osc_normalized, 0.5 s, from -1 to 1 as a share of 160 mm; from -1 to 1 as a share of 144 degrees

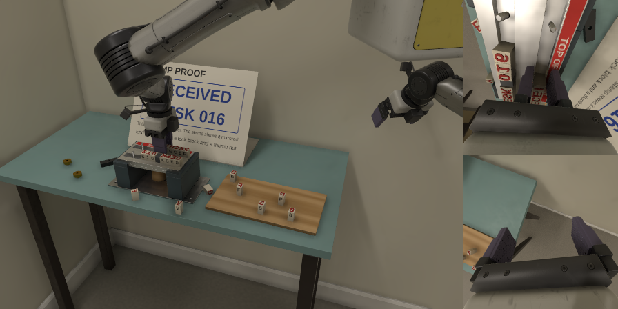R 262 -120 961, 57 0 -82, 0 -100 0, 94. L 405 504 865, 0 0 -100, 86 -51 0, 25. Base. Camera -592 498 1422, 84 -17 -52, -20 -98 0

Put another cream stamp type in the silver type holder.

[0.000, 0.000, 0.000, 0.000, 0.000, 0.000, -1.00, 0.000, 0.000, 0.115, 0.000, 0.000, 0.000, 0.44, 0.000, 0.000, 0.000]
